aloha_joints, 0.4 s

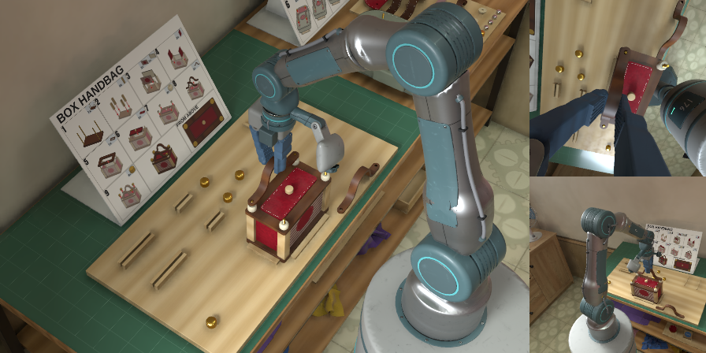R joints -1 13 121 -1 45 -97, 457 8 204, 0 -1 -100, -99 -16 0, 17. Torso joints 176. Camera -260 774 1404, 45 -46 -76, -71 -70 0
[-0.023, 0.224, 2.120, -0.009, 0.793, -1.700, 0.19, 0.176]

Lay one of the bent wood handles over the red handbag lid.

[-0.023, 0.234, 2.131, -0.010, 0.770, -1.698, 0.00, 0.176]
